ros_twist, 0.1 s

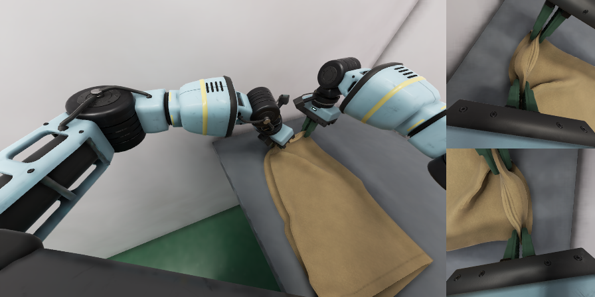R 665 -232 862, -1 0 -100, 84 55 -1, 7. L 596 -132 859, 29 -47 -83, -74 -67 11, 7. Base. Head 8 48. Camera 216 11 1230, 66 9 -74, 14 -99 0

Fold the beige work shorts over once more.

right_twist: {linear: {x: -0.054, y: -0.034, z: 0.084}, angular: {x: 0.07, y: 0.04, z: 0.01}}
right_gripper: {position: 0.006}
left_twist: {linear: {x: -0.053, y: -0.031, z: 0.081}, angular: {x: 0.08, y: -0.11, z: -0.11}}
left_gripper: {position: 0.005}
cmd_vel: {linear: {x: 0.000, y: 0.000}, angular: {z: 0.00}}
head: {pan: 0.00, tilt: 0.00}
